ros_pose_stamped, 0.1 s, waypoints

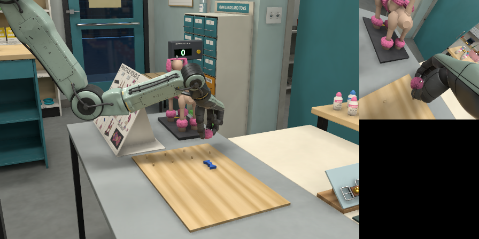R 684 -33 858, 1 0 -100, 81 59 0, 35, tips 20 29 149, 31 83 150, 8 82 150, -14 49 71. Camera 206 -1209 1327, 29 90 -32, 95 -30 0
pose: {position: {x: 0.6840, y: -0.0329, z: 0.8576}, orientation: {x: 0.454, y: 0.891, z: 0.000, w: 0.003}}
gripper: {position: 0.0347}
thumb: {thumb_x: 0.0196, thumb_y: 0.0286, thumb_z: 0.1486}
index: {index_x: 0.0314, index_y: 0.0826, index_z: 0.1501}
middle: {middle_x: 0.0085, middle_y: 0.0822, middle_z: 0.1497}
ring: {ring_x: -0.0137, ring_y: 0.0491, ring_z: 0.0714}

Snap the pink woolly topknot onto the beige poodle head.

pose: {position: {x: 0.7096, y: 0.0019, z: 0.8965}, orientation: {x: 0.460, y: 0.888, z: -0.001, w: 0.002}}
gripper: {position: 0.0205}
thumb: {thumb_x: 0.0206, thumb_y: 0.0407, thumb_z: 0.1465}
index: {index_x: 0.0305, index_y: 0.0761, index_z: 0.1487}
middle: {middle_x: 0.0083, middle_y: 0.0765, middle_z: 0.1478}
ring: {ring_x: -0.0137, ring_y: 0.0501, ring_z: 0.0684}
